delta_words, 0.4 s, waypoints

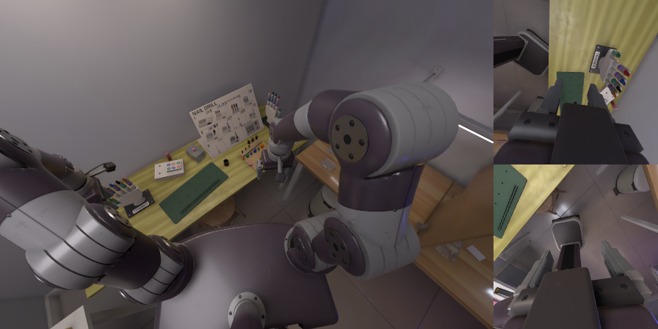R 97 564 322, 0 100 0, 99 0 14, 94. L -485 606 231, 0 100 0, -62 0 79, 50. Base. Camera 1679, 0 84 54, 100 0 0

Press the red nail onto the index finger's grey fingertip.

done
